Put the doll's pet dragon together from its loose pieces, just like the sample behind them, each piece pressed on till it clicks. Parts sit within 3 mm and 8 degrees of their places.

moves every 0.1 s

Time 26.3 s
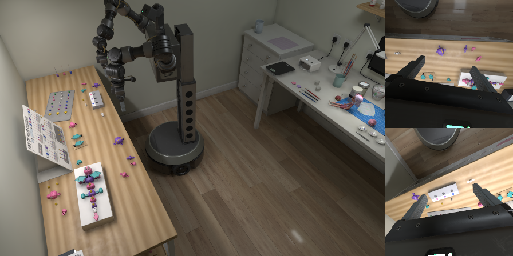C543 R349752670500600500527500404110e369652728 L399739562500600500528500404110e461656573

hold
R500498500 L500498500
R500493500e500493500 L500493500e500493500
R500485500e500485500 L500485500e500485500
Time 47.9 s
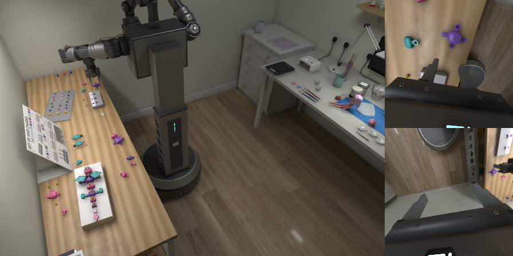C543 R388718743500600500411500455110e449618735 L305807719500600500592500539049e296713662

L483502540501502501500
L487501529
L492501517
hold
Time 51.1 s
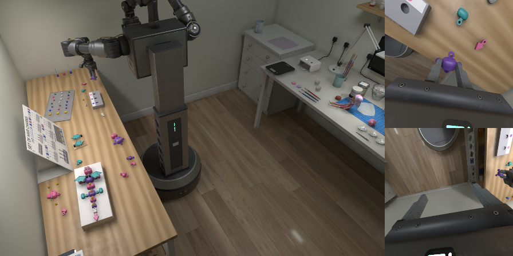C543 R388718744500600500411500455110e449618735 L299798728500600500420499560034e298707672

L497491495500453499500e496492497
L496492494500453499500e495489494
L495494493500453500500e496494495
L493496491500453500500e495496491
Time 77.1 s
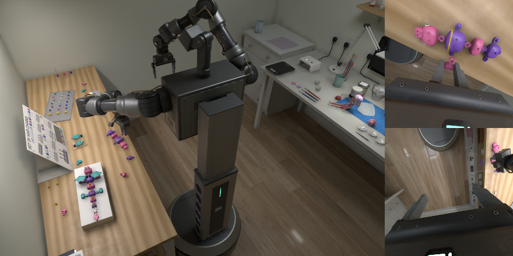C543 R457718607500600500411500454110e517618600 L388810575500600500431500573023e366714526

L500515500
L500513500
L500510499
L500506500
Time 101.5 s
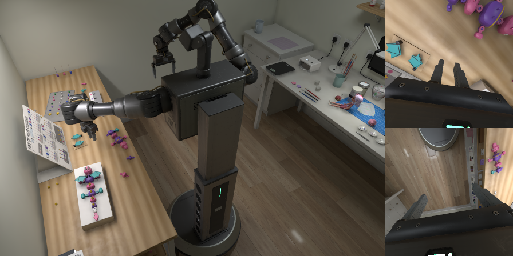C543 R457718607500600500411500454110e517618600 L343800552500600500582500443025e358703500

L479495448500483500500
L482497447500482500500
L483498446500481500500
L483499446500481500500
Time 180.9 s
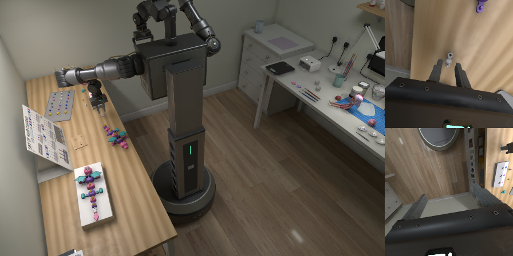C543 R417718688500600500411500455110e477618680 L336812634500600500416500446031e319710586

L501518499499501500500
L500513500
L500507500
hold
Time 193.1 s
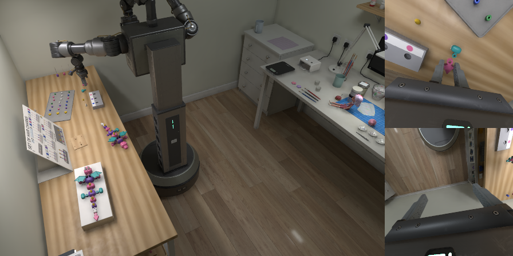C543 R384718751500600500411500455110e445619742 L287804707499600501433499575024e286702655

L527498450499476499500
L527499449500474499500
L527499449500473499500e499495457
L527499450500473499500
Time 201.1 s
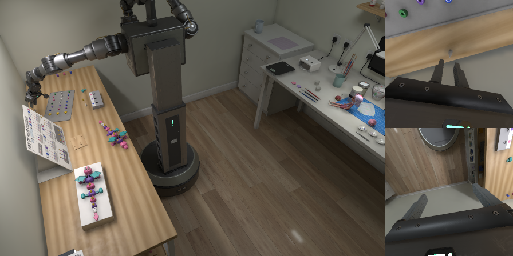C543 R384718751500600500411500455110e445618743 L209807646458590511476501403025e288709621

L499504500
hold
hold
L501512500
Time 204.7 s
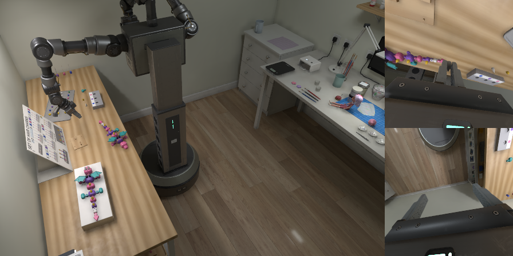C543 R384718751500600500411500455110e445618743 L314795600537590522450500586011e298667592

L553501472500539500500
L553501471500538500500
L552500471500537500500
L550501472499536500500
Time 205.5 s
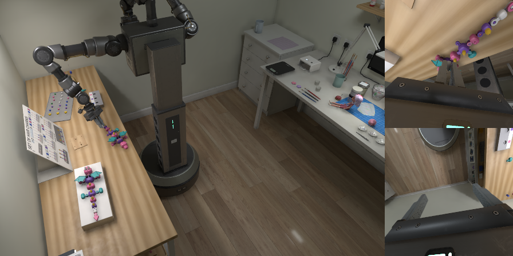C543 R384718751500600500411500455110e445618743 L357796576538590479549500587011e295681594

L549504474500529500500
L548506474500526500500
L548507474500524500500
L544510476500521500500
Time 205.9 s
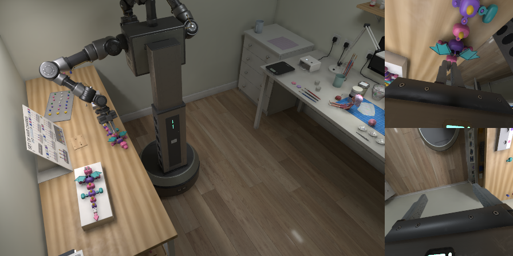C543 R384718751500600500411500455110e445618743 L377798566528590466578499563011e299705589

L538512479500518501500e535559478
L526514486500512501500e529543485
L515513492500508501500
L506509498
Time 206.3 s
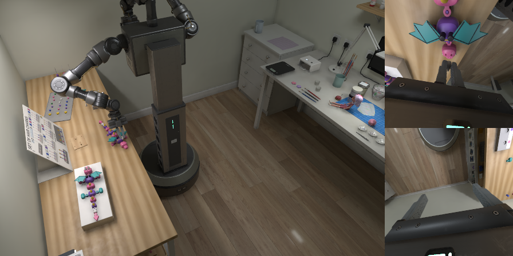C543 R385718750500600500411500455110e445618743 L389803559520590461589500546011e311723583

L501503500500501500500
hold
hold
L502506501
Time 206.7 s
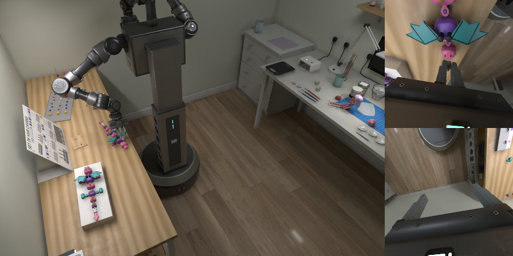C543 R384718751500600500411500455110e445618743 L389804559520590461589500546011e311724583

L502511501
L501511501
L500507501
L500504501
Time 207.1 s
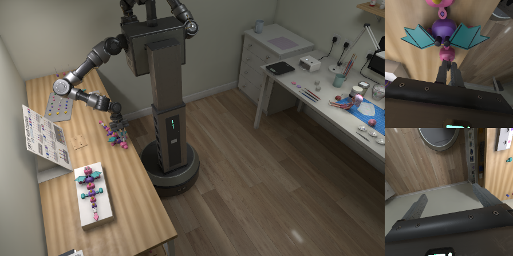C543 R384718751500600500411500455110e445618743 L390808559520590461589500546011e312726584

L500503500
L501504500
L501505500
L500506500
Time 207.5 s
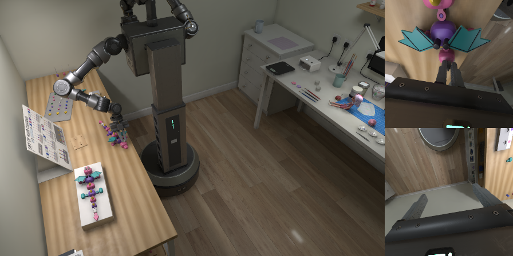C543 R384718751500600500411500455110e445618743 L390810559520590461589500546011e312727584

L500506500
L500507500
hold
L500504500
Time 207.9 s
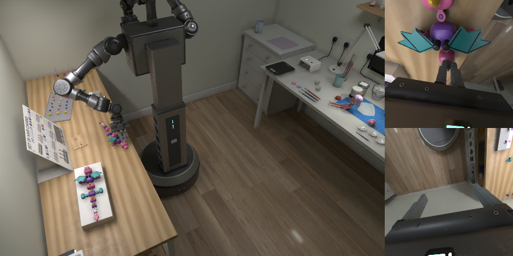C543 R385718751500600500411500455110e445618743 L390810559520590460589500545011e311727585

L500501500
L500499500
L500497500500500500500
L500496500
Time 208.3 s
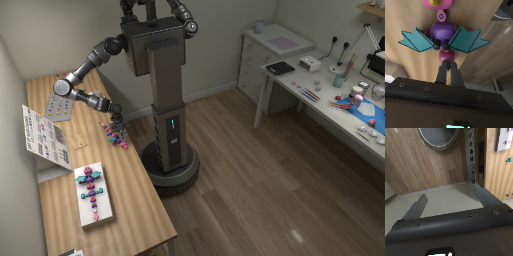C543 R384718750500600500411500455110e445619742 L390810559520590461589500546011e312727584

hold
hold
hold
L500502500
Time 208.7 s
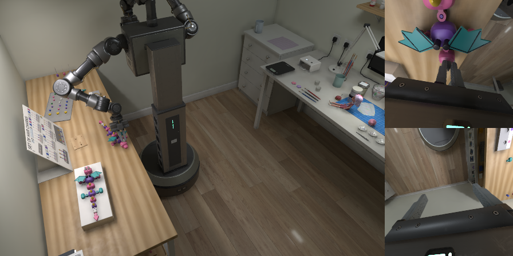C543 R384718751500600500411500455110e445618743 L390809559520590461589500546011e311727584

L500503500
L500503500
L500501500500500500510
L500501501500500500508
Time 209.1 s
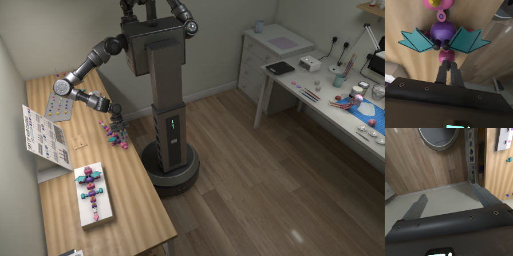C543 R384718751500600500411500455110e445618743 L390810559520590461589500545018e311727585

hold
hold
L501498500
L501487500
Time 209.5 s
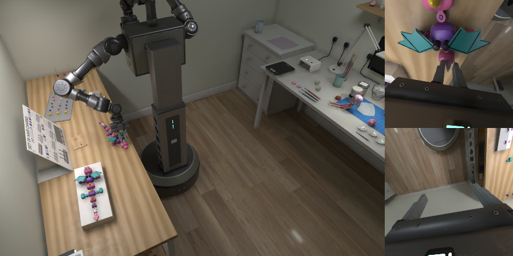C543 R384718751500600500411500455110e445618743 L390810559520590461589500545019e311727585

L499476503
L488479517501497501500
L476489533502494501500
L469497545503491501500
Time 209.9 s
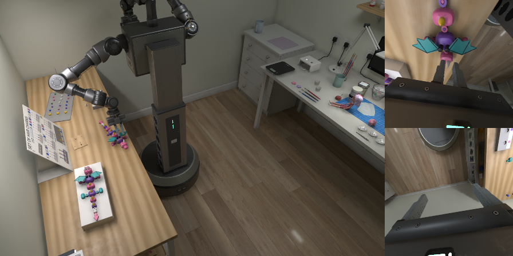C543 R385718750500600500411500455110e445618743 L383803568521591464586500550019e307719586

L466499549503489501500
L466499550502488502500
L467499547502488502524
L467500547503486502500
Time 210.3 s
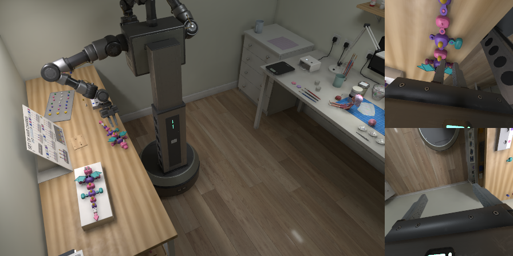C543 R384718751500600500411500455110e445618742 L369803589524593472576500564019e296705595

L466500547503485503500
L466499547502485503500
L465499547502484503500
L465500547502483504500
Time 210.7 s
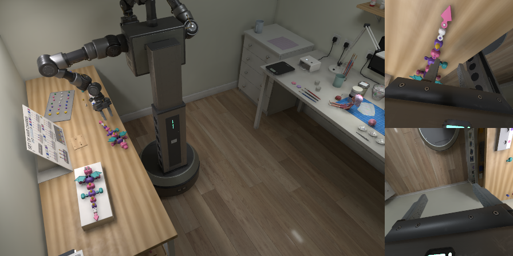C543 R384718751500600500411500455110e445618742 L356802606525595480562500578043e293696597

L465500547502483504500
L465500547502483504500
L465500547502482505500
L465501547502482505500
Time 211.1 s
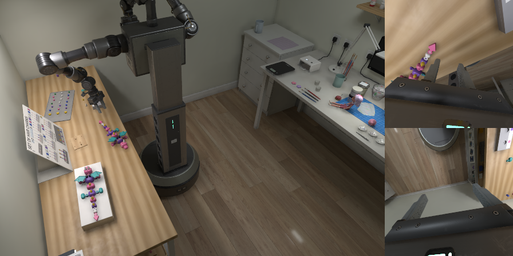C543 R384718751500600500411500455110e445618742 L340802629523597490537500593043e292694599

L464501547502482505500
L463501547502482505500
L464501547501483505500
L465502547501483505500e493511521
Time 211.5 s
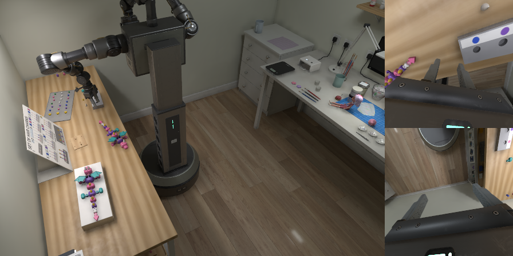C543 R384718751500600500411500455110e445618743 L324803649518598498512500599043e290698604

L465503547501483505500e493511524
L463503547500483506500e494515526
L465504546499484505500e494516529
L465505546500484505500
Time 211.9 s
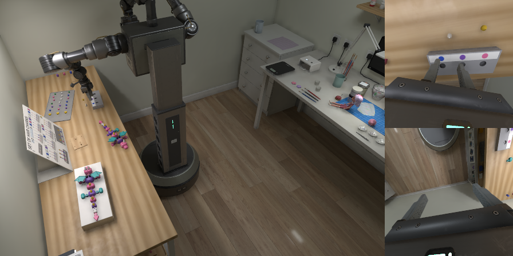C543 R384718751500600500411500455110e445618743 L311804666512599501490500600043e288703615

L465505546500485505500
L465506546499486505500
L466507547499486504500
L466508548499487504500
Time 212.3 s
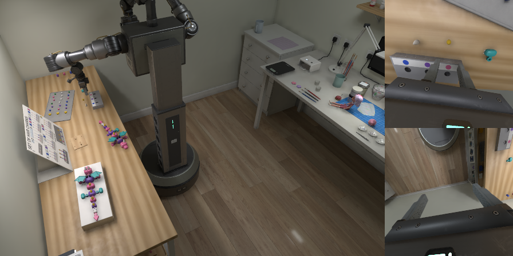C543 R384718751500600500411500455110e445618743 L296806686506600502469500595043e286710630

L466508546499489504500
L468508543499490504500
L471508539499492503500
L478507531499494502500
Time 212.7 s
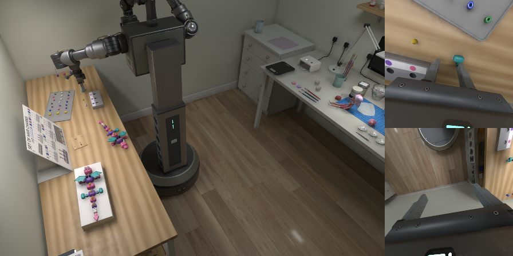C543 R384718751500600500411500455110e445618743 L281810706502600501454500589043e288715649

L486505520499497502500
L493503509
hold
L499500499
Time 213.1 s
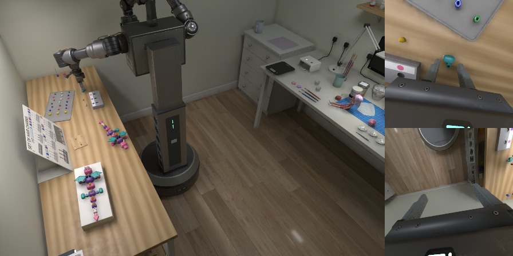C543 R384718751500600500411500455110e445618743 L279811709500600500453500588043e290717656

hold
L500502500
L500510500
L500517500
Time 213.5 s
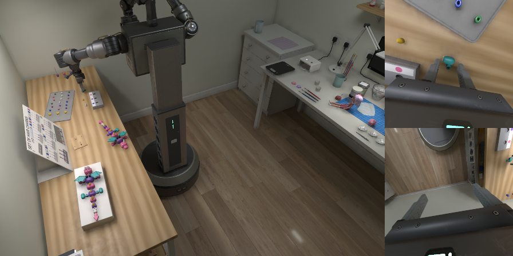C543 R384718751500600500411500455110e445618743 L278813709500600500453500588043e290718656

L500518500
L500513500
L500507500
L500503500
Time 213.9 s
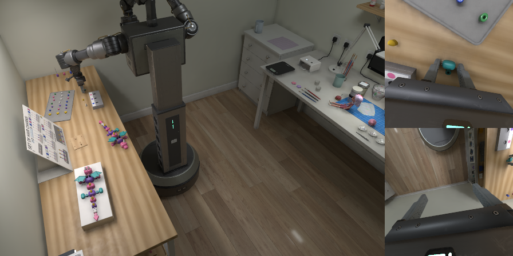C543 R384718751500600500411500455110e445618743 L278819709500600500453500588043e291721658

hold
hold
L501499500500500500460
L500499500500500500460
L500500500500500500460
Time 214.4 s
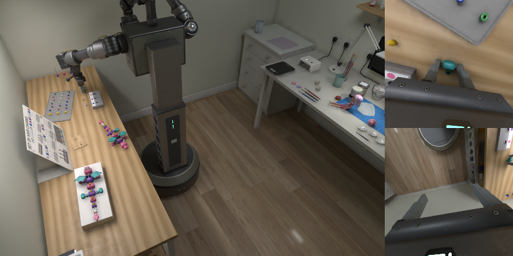C543 R384718751500600500411500455110e445618743 L278819709500600500453500588034e292721658

L500500500500500500466
hold
hold
L501498500
L501488499
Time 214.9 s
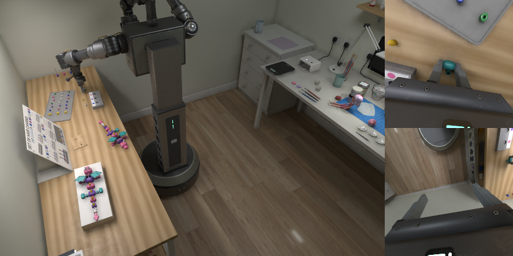C543 R384718751500600500411500455110e445618743 L279818709500600500453500588029e291721657

L502476497
L507465487500499500500
L515462476e488477468
L521467465500498500500e489477460
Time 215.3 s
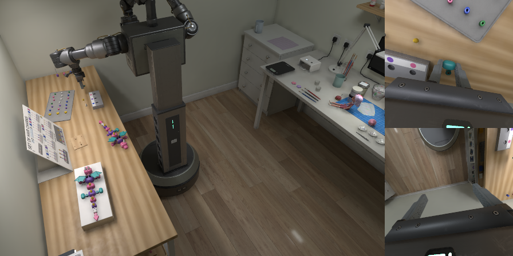C543 R384718751500600500411500455110e445618743 L282804703499600500452499588029e288714649

L526477458
L529485454500497499500
L530490453
L530494452499497499500
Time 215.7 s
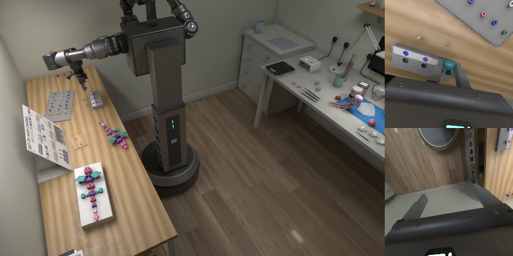C543 R384718751500600500411500455110e445619743 L294798684499600501449499586029e286707630

L530496452499497499500
L530497452500497499500
L531497452500497499500
L530498452500496499500
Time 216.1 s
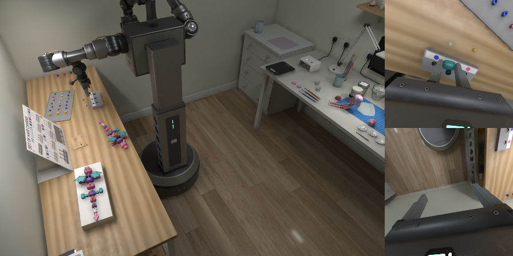C543 R384718751500600500411500455110e445619743 L307797664499600500445500583029e287701615

L530499451500496499500
L530499453500497500500
L530499452500497500500
L530500453500497499500
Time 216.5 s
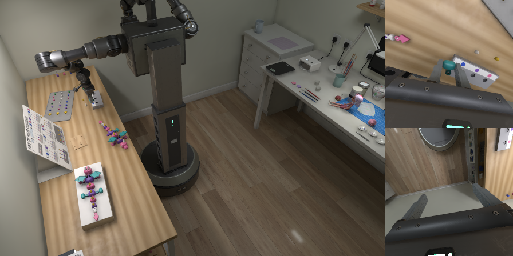C543 R384718751500600500411500455110e445619743 L319797644499600500441499580029e291693601

L530500453500497499500
L530500453500497500500
L529501453500497500500
L530502453500497499500e510482483
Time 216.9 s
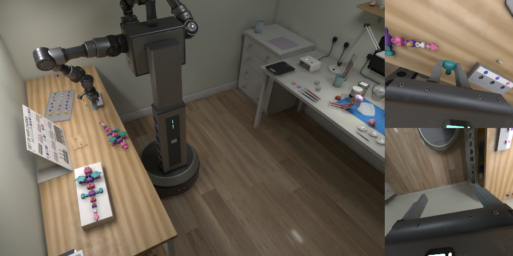C543 R384718751500600500411500455110e445619743 L332797624500600500437500578029e295683593

L530501454501497499500e509488486
L529502455501497500500e505499491
L527503455500497500500e501513496
L526505457500497501500e496532505
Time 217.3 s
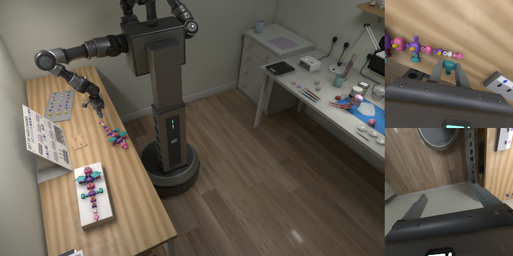C543 R385718751500600500411500455110e445619743 L344798605501600500434501575029e297683589

L524505457e494548512
L522508458500499501500e499556510
L523512460500498501500e509557500
L519516469e513545494
